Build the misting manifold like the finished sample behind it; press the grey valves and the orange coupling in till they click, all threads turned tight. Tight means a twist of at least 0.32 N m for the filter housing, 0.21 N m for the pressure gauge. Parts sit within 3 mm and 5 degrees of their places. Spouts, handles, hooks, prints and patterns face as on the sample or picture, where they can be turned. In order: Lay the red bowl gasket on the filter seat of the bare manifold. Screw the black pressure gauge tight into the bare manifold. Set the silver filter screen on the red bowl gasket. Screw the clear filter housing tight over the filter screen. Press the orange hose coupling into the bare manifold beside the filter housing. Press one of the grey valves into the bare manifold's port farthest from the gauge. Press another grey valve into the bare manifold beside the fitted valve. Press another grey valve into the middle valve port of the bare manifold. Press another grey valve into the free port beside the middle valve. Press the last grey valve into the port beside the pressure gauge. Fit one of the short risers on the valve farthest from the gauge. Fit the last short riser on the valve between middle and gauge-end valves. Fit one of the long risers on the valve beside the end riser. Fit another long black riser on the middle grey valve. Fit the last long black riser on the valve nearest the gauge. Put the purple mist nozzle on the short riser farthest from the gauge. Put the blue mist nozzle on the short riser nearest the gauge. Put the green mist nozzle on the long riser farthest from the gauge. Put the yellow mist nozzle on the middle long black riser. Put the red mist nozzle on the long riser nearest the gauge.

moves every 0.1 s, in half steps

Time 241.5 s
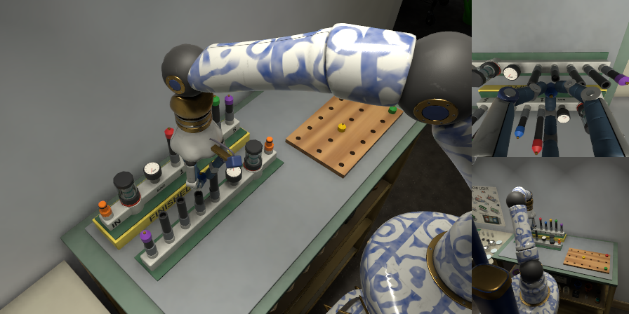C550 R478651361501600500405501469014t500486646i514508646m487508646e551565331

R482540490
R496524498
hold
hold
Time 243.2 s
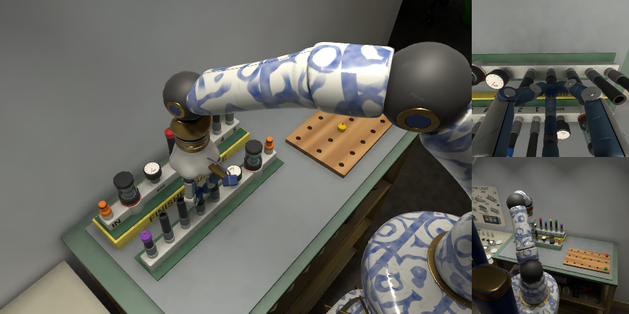C550 R477661361499600500405499469014t500486645i514508645m488508645e547568332

hold
R500514500t500514493i480489489m519489489
R502502501t500505498i493496497m507496497
R500500500t500499500i500500501m500500501
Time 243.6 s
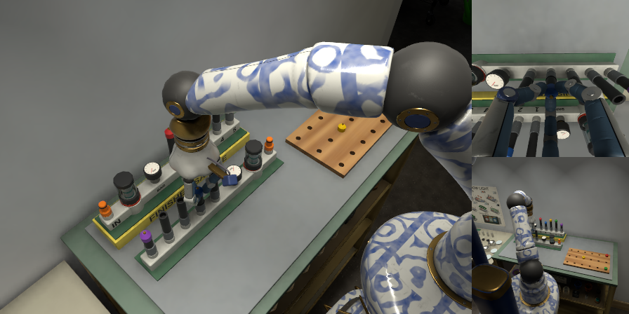C550 R477661361500600500405500469014t500486645i514508645m487508645e548568332

R500500500t500499500i501500500m499500500
Rt500499499i501501499m499501499
R502500501t500498499i501501499m499501499
Rt500495500i504503500m495503500
Rt500493501i505503501m493503501
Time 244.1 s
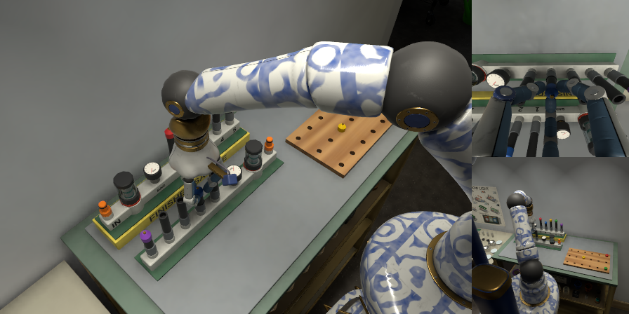C550 R478660361500600500405500469020t500483645i517510646m485509645e548568332

Rm495502501
Ri502501501
R500496500
R500478500
